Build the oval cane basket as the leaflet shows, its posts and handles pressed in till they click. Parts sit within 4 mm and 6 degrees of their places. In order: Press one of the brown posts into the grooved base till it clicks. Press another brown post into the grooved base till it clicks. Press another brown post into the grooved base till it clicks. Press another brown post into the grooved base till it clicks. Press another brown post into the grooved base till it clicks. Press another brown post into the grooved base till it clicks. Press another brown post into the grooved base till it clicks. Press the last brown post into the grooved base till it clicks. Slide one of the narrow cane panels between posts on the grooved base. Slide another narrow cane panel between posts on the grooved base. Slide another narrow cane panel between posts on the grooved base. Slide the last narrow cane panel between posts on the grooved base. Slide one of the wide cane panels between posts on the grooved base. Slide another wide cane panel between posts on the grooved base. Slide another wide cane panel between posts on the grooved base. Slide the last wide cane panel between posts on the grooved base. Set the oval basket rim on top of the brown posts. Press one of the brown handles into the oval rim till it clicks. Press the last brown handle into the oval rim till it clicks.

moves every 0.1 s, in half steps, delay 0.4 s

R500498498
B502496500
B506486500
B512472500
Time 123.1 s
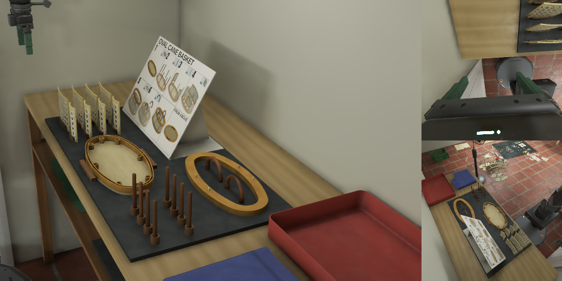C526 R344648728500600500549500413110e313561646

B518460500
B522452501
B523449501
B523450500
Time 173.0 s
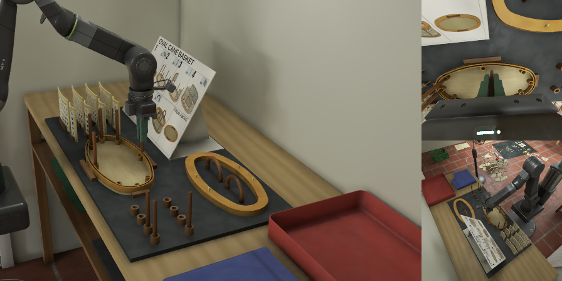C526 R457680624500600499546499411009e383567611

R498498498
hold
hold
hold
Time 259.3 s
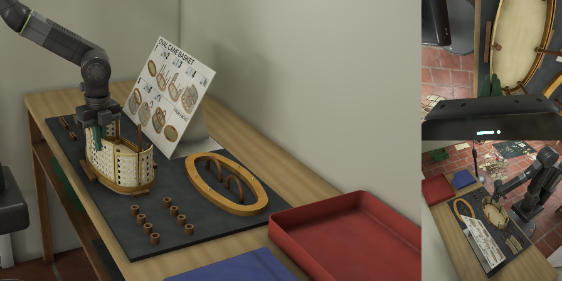C526 R432676597500600500578500563002e360559599

R500510502
R500510500
R498506500
hold
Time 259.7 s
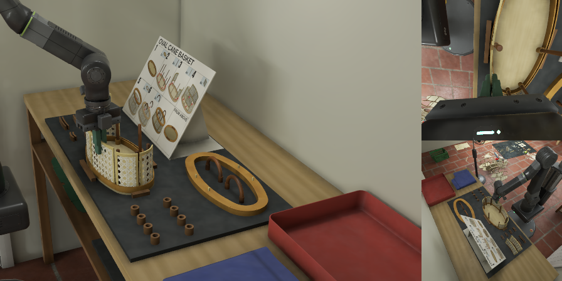C526 R431679597500600500578500563002e361560600

hold
hold
hold
hold
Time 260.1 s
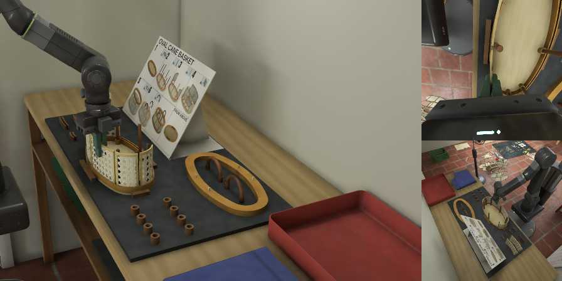C526 R432680597500600500578500563002e363560600

hold
R500500500498500500522
R500498500
hold
hold
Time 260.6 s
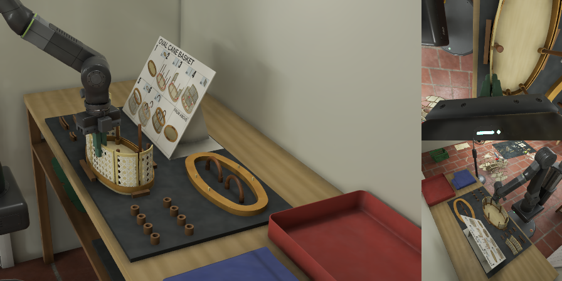C526 R431680597500600500578500563002e363560600

R498498500
R498492500
R500472500
R500448504
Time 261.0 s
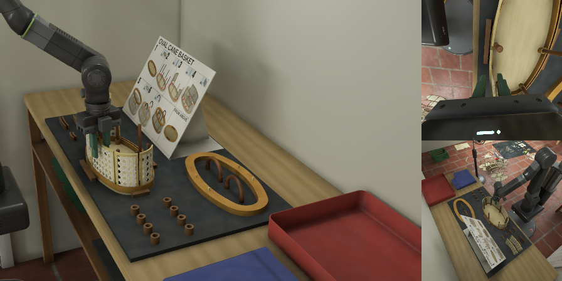C526 R432680597500600499578500563024e363560600

R493424520
R487412541500502500500
R479436573502504500500
R472472600502506500500
